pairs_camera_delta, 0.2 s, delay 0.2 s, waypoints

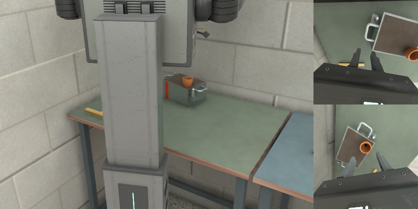R 152 -213 1607, 2 90 43, -6 43 -90, 61. L 17 -223 1747, 3 90 43, 67 30 -68, 30. Base. Camera 732, -2 -90 -43

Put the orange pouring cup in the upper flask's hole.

done
